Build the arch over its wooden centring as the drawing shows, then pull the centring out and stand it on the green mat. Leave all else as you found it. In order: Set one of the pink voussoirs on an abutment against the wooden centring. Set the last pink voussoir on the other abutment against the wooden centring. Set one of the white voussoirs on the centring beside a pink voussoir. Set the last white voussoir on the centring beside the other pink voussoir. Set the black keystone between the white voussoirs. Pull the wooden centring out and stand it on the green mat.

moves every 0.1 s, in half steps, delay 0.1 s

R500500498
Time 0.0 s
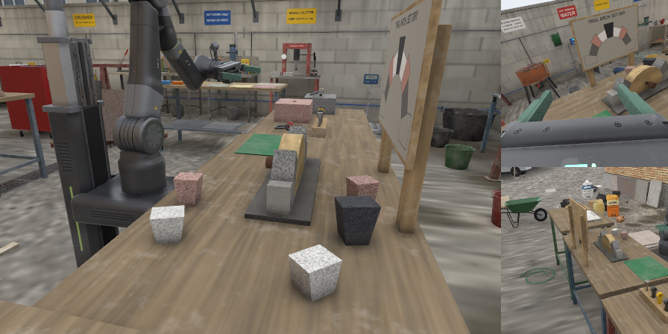C519 R500518559582507443443517420110e421456530

B498495500
B493484500
B487469501
B482458501
B480452501
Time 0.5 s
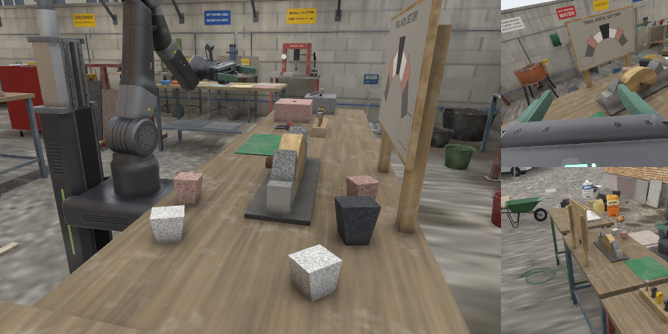C519 R494518551582507443443517420110e417456523

B480454501
B484462501
B489475500
B496490500
hold
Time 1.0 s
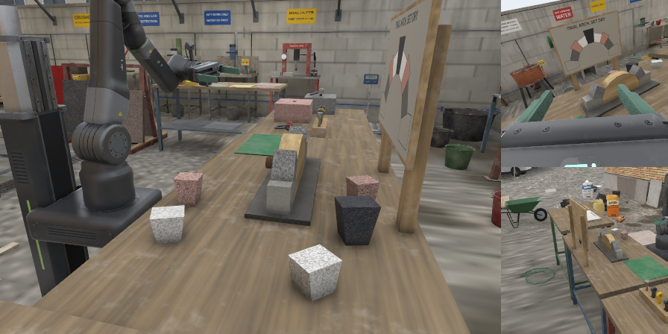C519 R481518532582507443443517420110e404456504

hold
hold
R499498496
hold
hold
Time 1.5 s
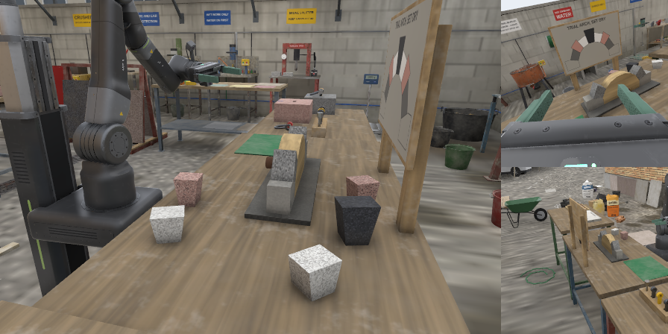C519 R482518534582507443443517420110e404456504

hold
R497508477505510507478
R497516455512520514500
R494522436518530517500
R489526425521536520500
R488528423525538520500
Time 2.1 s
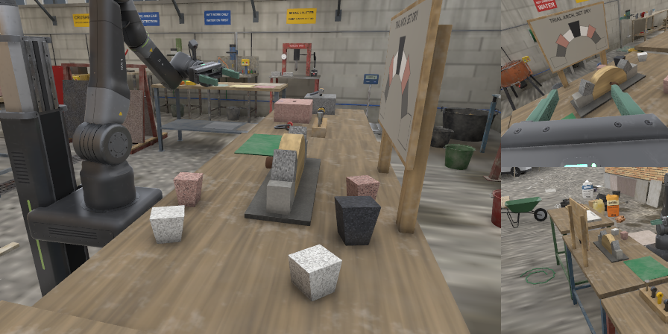C519 R481521525572518434431517430088e403456501

R484526425527536518500
R481526426528536517500
R479526428528538515500
R479524430530538513500
R478524434531538509500
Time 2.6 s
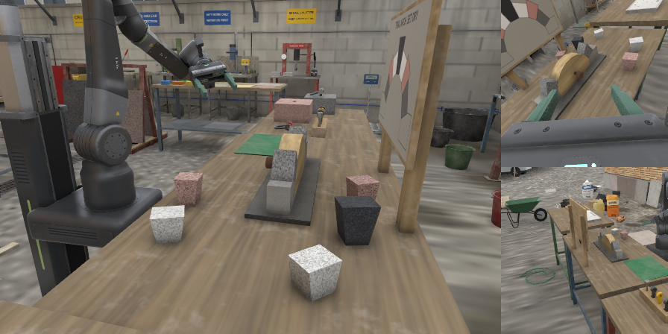C519 R476529505541547422409518463088e401454492

R478522436531536507500
R477522440534536505500
R475520439534538501500
R477522442533536499500
R478520446531536497500
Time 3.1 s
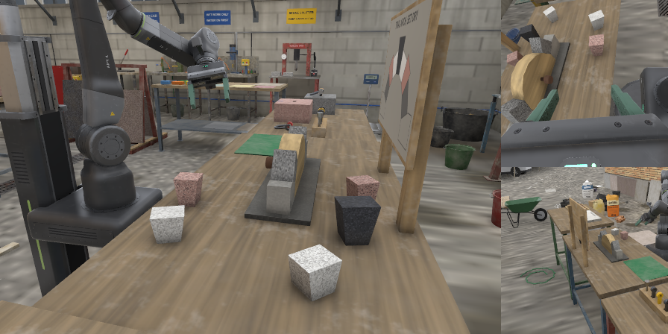C519 R470535487511572432402518503088e395453482

R480520448531536495500
R480520448531536493500
R482518449530538491500
R483516451528538488500
R485516453528536486500
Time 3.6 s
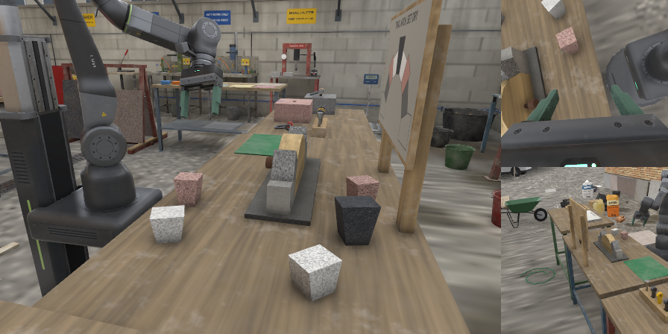C519 R464541473496590456411517542088e385454477

R487518453527536484500
R489518452525538482500
R489518452523538481500
R491516452523538479500
R493516452522538477500
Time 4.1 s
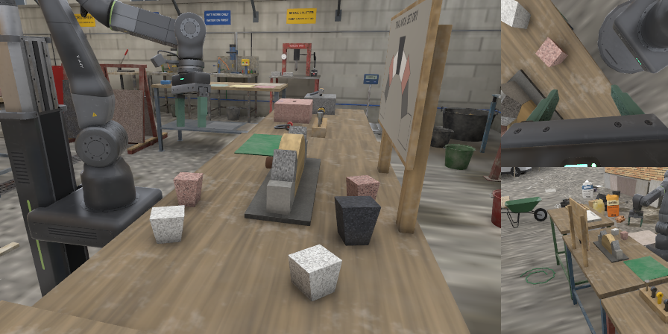C519 R461546459500598482435514575088e376455480

R495516453518538476500
R496516451516538476500
R498518449516538476500
R498518449516538474500
R498518447512538474500
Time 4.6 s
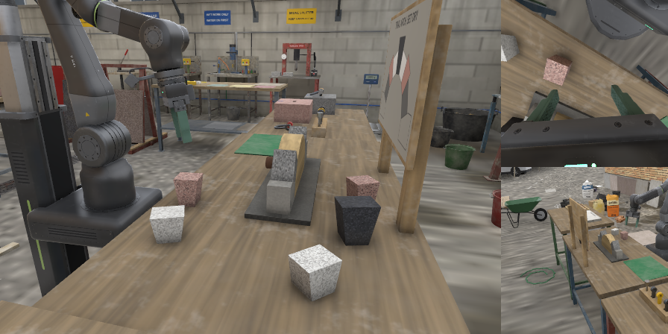C519 R459551446519598497469509595088e374455487

R498518447510540473500
R500520447510538475500
R499516453507532479500
R500512464505526483500
R499508480502516490500
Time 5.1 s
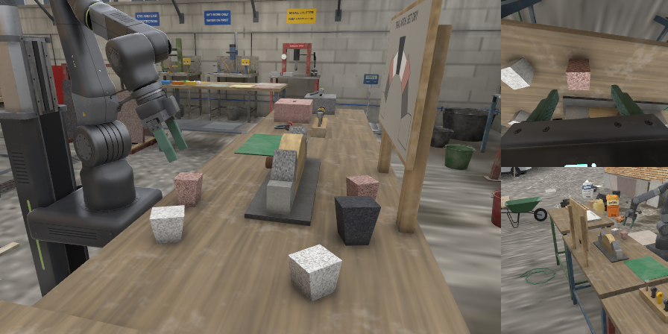C519 R459556432541591497505501600088e379455491

hold
hold
hold
hold
hold
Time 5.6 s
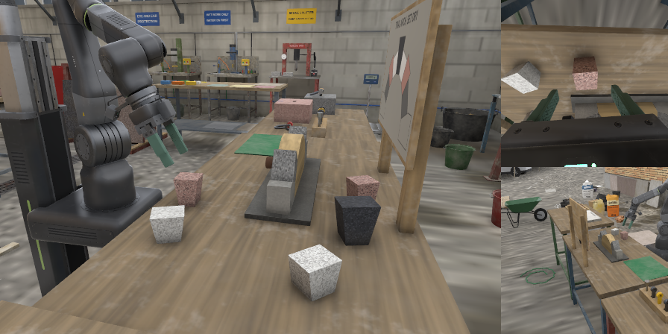C519 R458557429545589494512500599088e380455492

R502500502
hold
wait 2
R510526502
R520552501
R524566500
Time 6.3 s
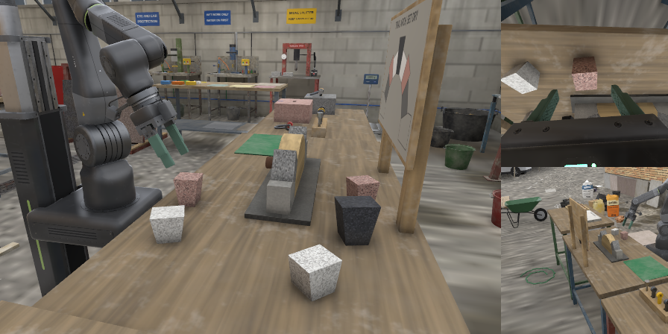C519 R459559429545589494512500599088e382454490

R524568500500500498500
R522562499
R516550501
R508528501
R502508500
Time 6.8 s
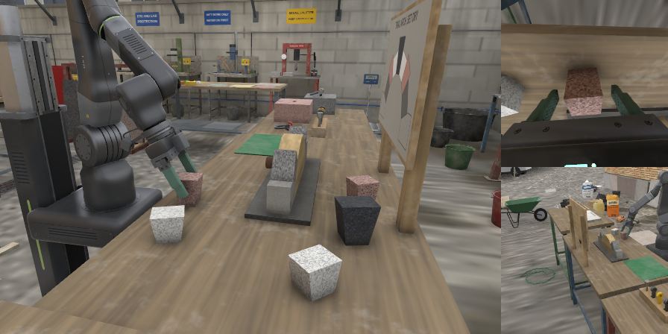C519 R465576429545589495512500599088e398453478

hold
hold
R500498500500500500460
R500498500500500500460
R500500500500500500460
R500500500500500500460
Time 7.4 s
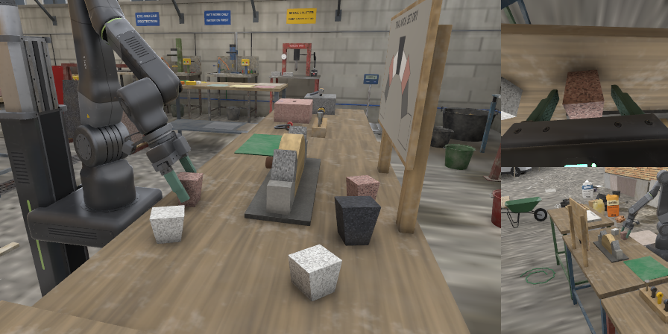C519 R466577429545589495512500599082e399453478

R500500502500500500460
R500500502500500500490
R500500502500500500490
R500500500500500500490
R502494500
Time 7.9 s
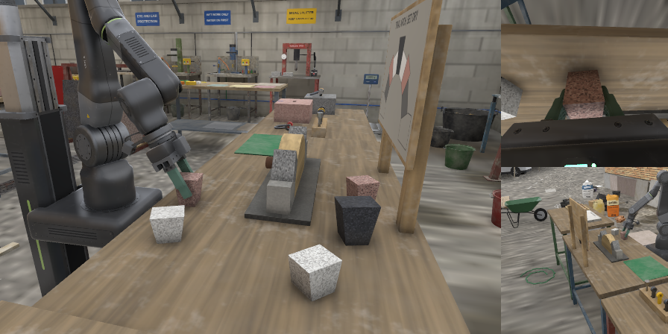C519 R466577429545589494512500599050e399453478

R502474500500502502500
R506448501500508502500
R518434501501522506500
R532430503504534513500
R544436503505542517500
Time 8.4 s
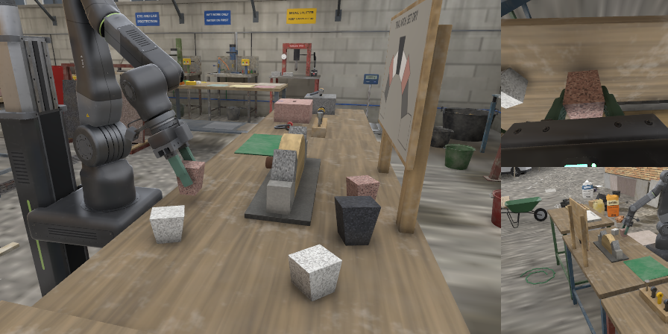C519 R467568429542590491520500598050e393453482

R546446503506546515500
R546454503508546515500
R546458503510546514500
R546462505510546514500
R543464507512544512500
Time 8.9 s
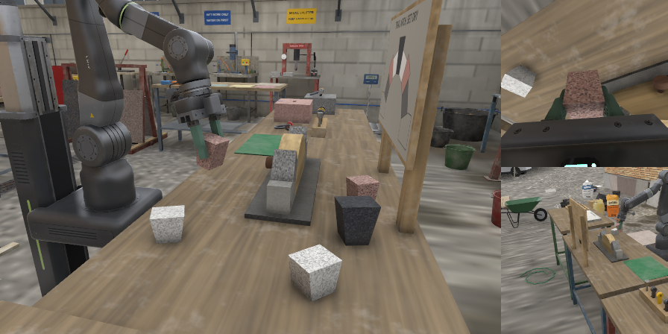C519 R480554430522596484559500581050e397453480

R543466507512544512500
R545466507515546510500
R547468507515546508500
R547468507515544508500
R549470508515544506500
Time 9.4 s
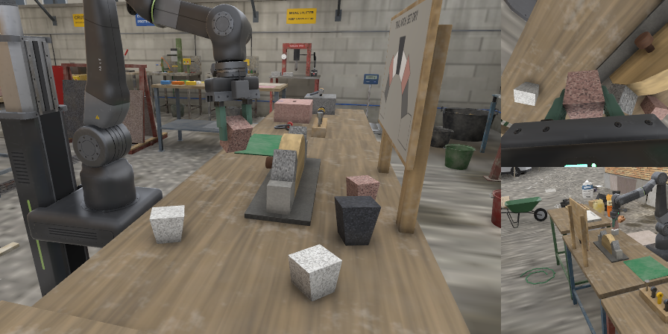C519 R493545431505599491587500549050e412455476

R551472510517544505500
R555474509518544503500
R559476509518544503500
R565484510518544501500
R571494509518544499500
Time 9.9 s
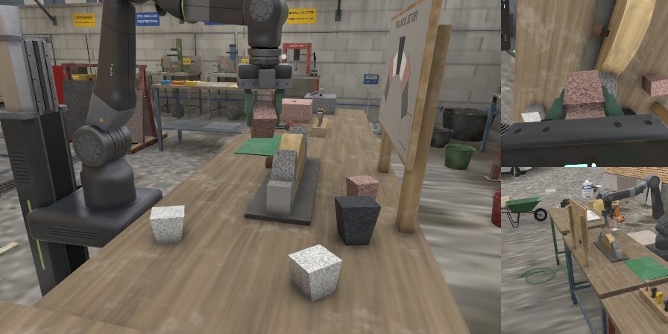C519 R508538434499600507600500508050e428459471

R558518507514540498500
R536538506512532498500
R516528502507518497500
R504508501502506498500
R498496502
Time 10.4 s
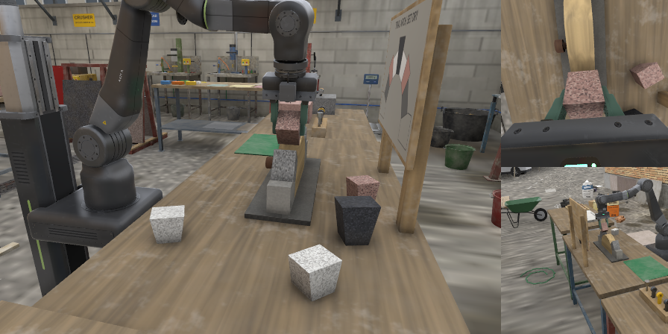C519 R521544435504598519597501476050e439464467

hold
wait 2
R496496501
R494494501
hold
R498496500
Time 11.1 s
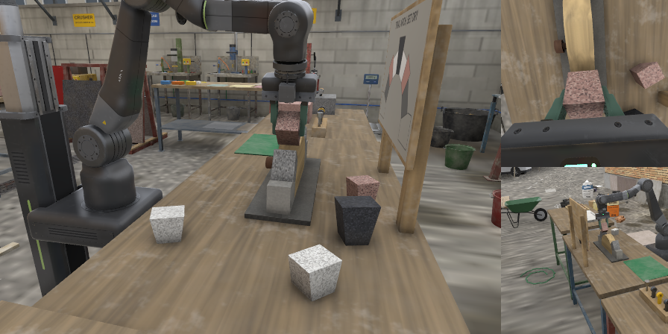C519 R521543435504598519597500476050e438464467

hold
hold
R498514502
R496530499
R496532499
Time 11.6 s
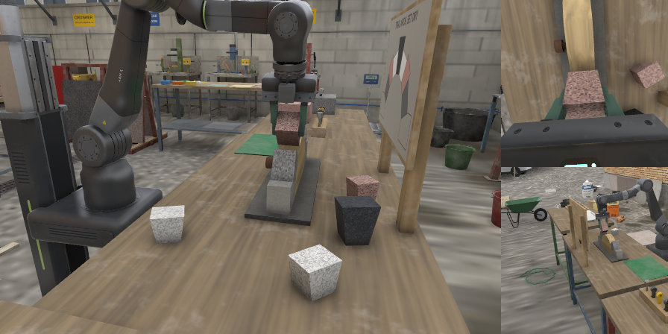C519 R521545435505598519597500476050e439464467

R496526499
R498520500
R498514500
hold
hold
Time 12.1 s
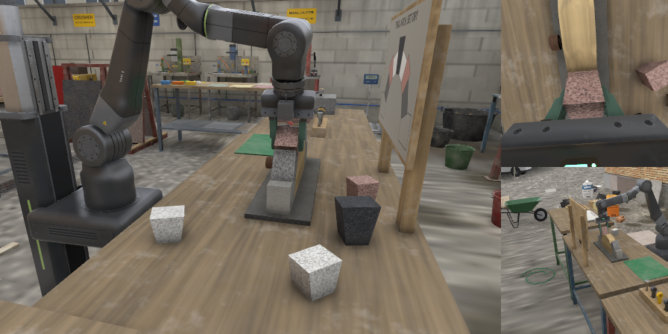C519 R521552435505598519597500476050e440465466

hold
R498496500
hold
hold
hold
R498498502500500500538
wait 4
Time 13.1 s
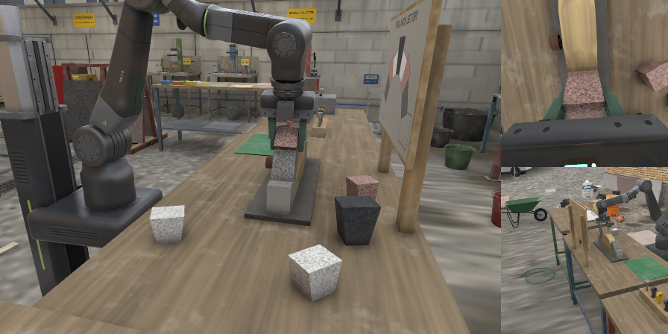C519 R521552435504598519597500476064e440465466

R500500500
hold
hold
R496488499
R496466497
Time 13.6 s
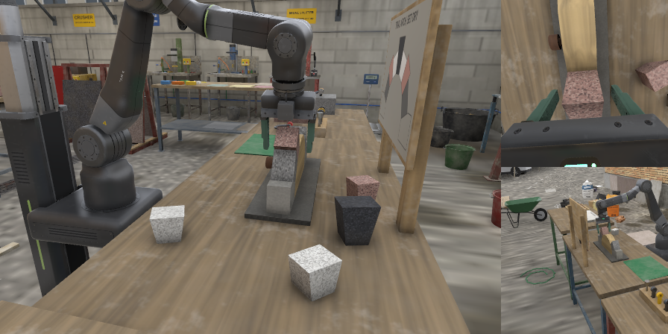C519 R521552434504598519597500476088e441465466

R497442495500502498500
R499424496502510498500
R503410494507522497500
R513398492513534494500
R530410487517542493500
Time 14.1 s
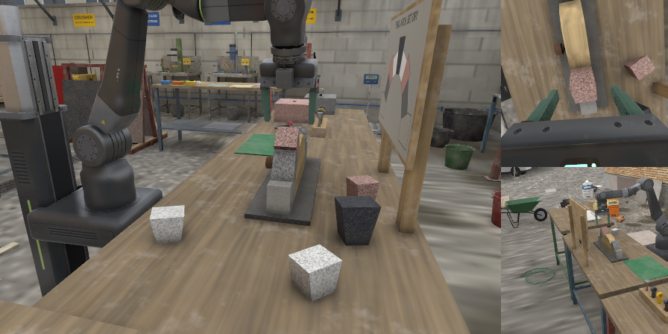C519 R521533433509597522593499464088e436463466

R558452481517546493500
R574500477516548490500
R574538481514548488500
R565558486512548486500
R559570487513548484500
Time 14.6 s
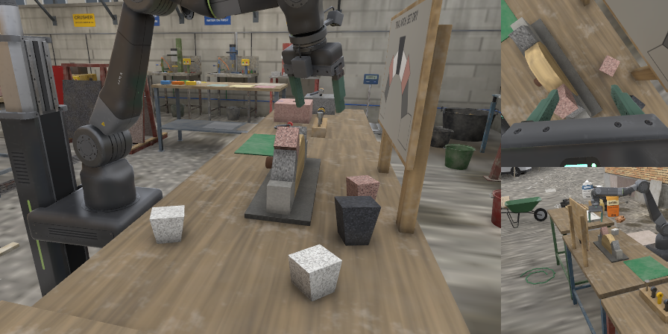C519 R538529427529592528569500428088e442466461

R559578487511548483500
R557586487509548483500
R554588492507544483500
R543580495504536486500
R529562498502524490500
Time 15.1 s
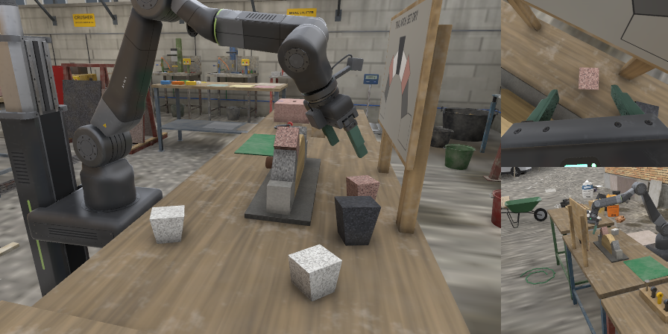C519 R554551424552584518532501405088e447470459

R512530500
hold
R498498502
hold
R504510503
R512532504500502500500
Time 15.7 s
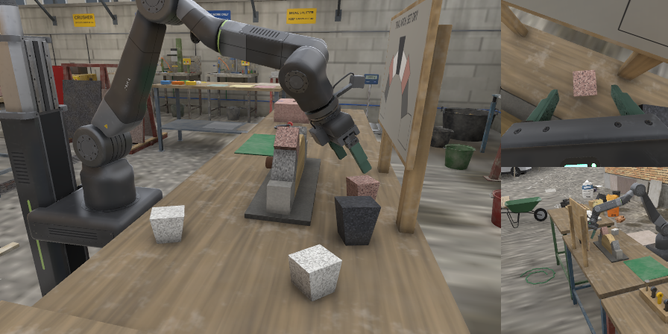C519 R557557424556582515526500403088e450472459

R521554507
R525564510
R525564510
R521556507
R515540504
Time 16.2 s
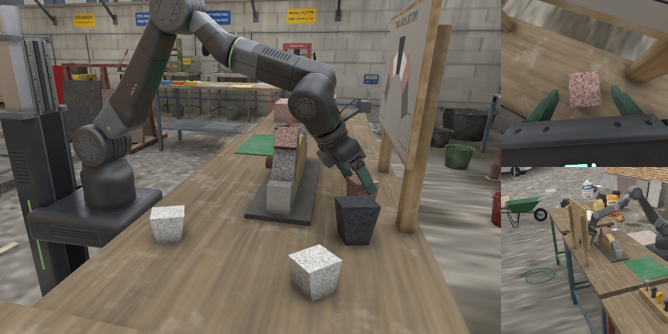C519 R562571425555582514525500403088e459478458

R506518503
R500504502500502500500
hold
hold
R498498500500500498460
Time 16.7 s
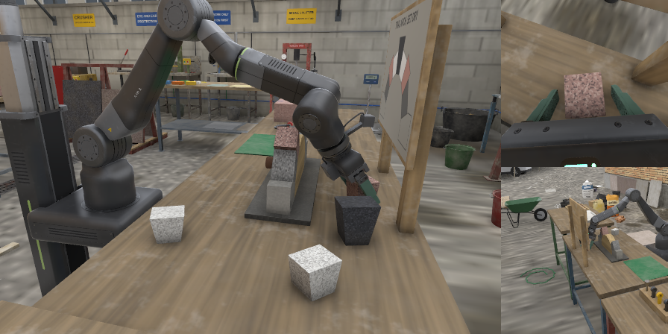C519 R565577426555582514524500403088e462481458

R498498502500500498460
R498498502500500500460
hold
R500498500500500500460
R500498500500500500460
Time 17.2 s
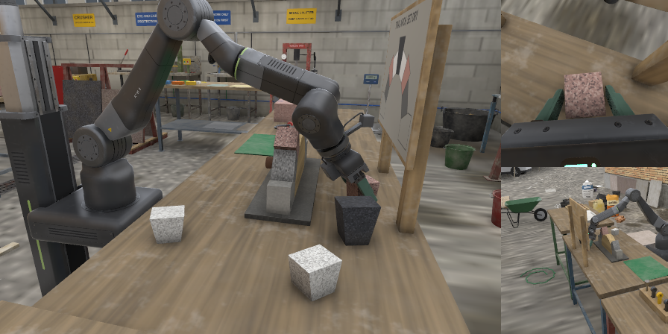C519 R565577426556582514524500403058e462481458

R498498500500500500490
R498498502500500500490
R498498502500500500490
hold
R498488502
R498466502500498500500
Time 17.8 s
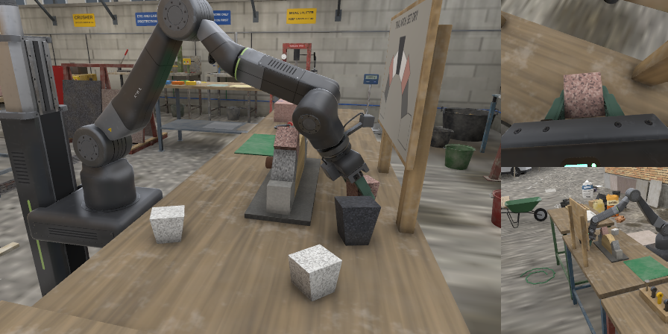C519 R565577426556582514524500403050e462481457

R495438507497492504500
R484416522496482510500
R475410541494474515500
R465416557491466519500
R459426566489462520500
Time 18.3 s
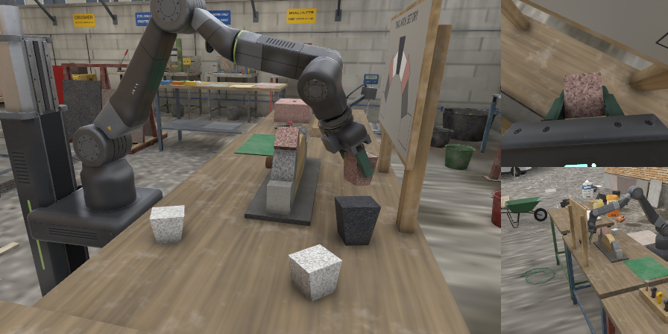C519 R562561430548586518536500407050e457476461

R457434568487460520500
R457442570487460520500
R456450572485460520500
R456456572483460520500
R454460572483460518500
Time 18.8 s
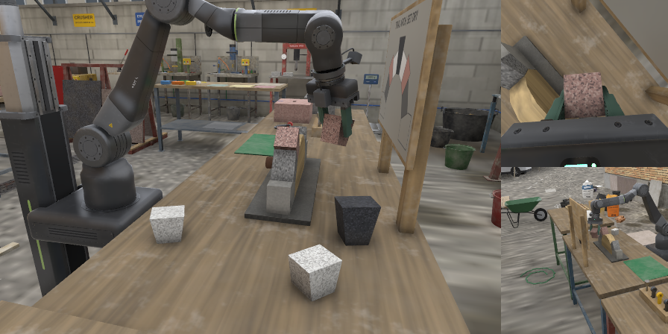C519 R551545449523595519567499426050e452471470

R454464576481460515500
R453470580480460513500
R450478583478460513500
R450494585478462511500
R458512576483466507500
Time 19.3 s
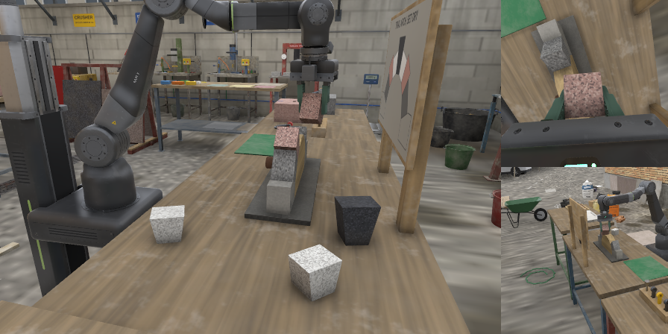C519 R539537470504600505590499456050e446466482

R470534552487474506500
R483540528490484502500
R492522511496492501500
R496502501
hold
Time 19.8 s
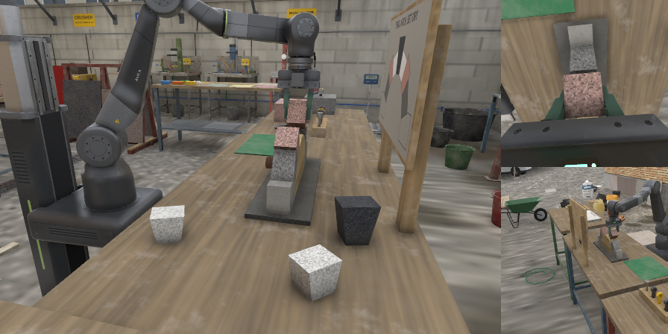C519 R532544483499600493597499476050e442465489

hold
hold
hold
R498496498
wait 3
R498512500
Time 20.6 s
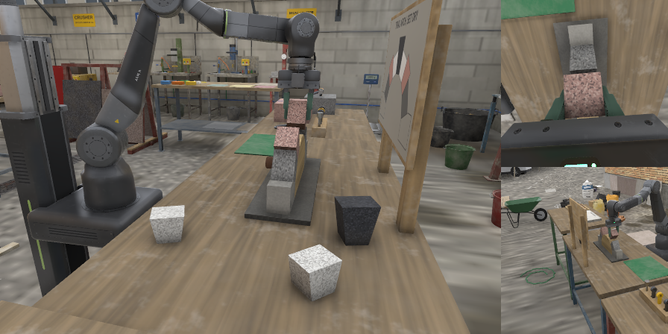C519 R532544482499600494597500476050e442465489

R498528500
R500532500
R498524500
R498518500
R498512500
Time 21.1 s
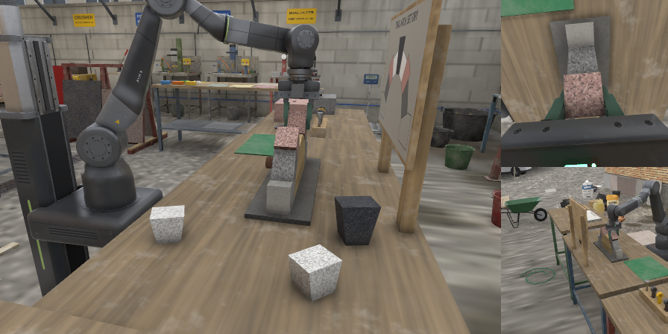C519 R532551482499600494597500476050e444466489

hold
hold
hold
R498500500500500500538
hold
hold
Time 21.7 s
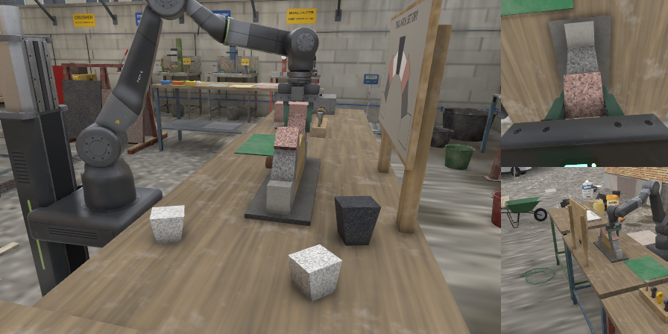C519 R532553482499600494597500476051e445466489

hold
hold
hold
R498486500
R498462502
R498438502498498500500
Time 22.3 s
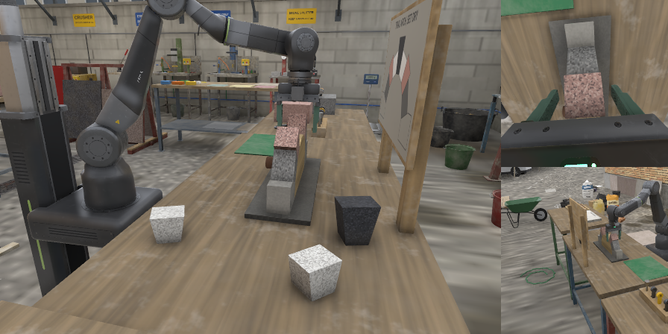C519 R532552482499600494597500476088e445466489

R496424499498492502500
R486416486496484501500
R471410467494474501500
R452418446492466501500
R438440428490460500500
